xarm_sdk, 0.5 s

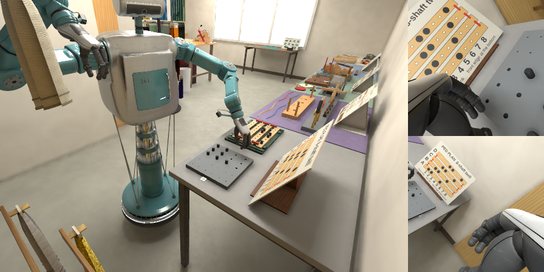R 356 -330 432, 0 0 -100, 95 30 0, 33, tips 15 23 124, 24 71 125, 6 70 125. L 570 208 49, 1 0 -100, -99 16 -1, 25, tips 15 -27 124, 24 -66 125, 7 -67 125. Base. Camera 1042 -542 595, -60 62 -50, 70 71 4
right.set_servo_cartesian([356.3, -329.9, 432.4, 179.9, 0.0, 107.3])
right.set_gripper_position(291)
right.move_thumb(14.7, 22.8, 124.4)
right.move_index(23.8, 70.7, 125.1)
right.move_middle(6.1, 70.5, 125.2)
left.set_servo_cartesian([570.3, 208.4, 48.9, -179.4, 0.1, -99.2])
left.set_gripper_position(218)
left.move_thumb(14.8, -27.0, 124.2)
left.move_index(23.9, -66.3, 125.1)
left.move_middle(6.6, -66.9, 125.2)
base.move(0.0, 0.0, 0.0)

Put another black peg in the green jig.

right.set_servo_cartesian([356.3, -329.9, 432.5, 179.8, 0.0, 107.2])
right.set_gripper_position(290)
right.move_thumb(14.8, 22.5, 124.5)
left.set_servo_cartesian([582.4, 102.6, 46.6, -180.1, -0.2, -99.2])
left.set_gripper_position(221)
left.move_thumb(14.8, -26.7, 124.2)
left.move_index(23.9, -65.5, 125.0)
left.move_middle(6.5, -66.1, 125.2)
base.move(0.1, 0.3, 0.0)
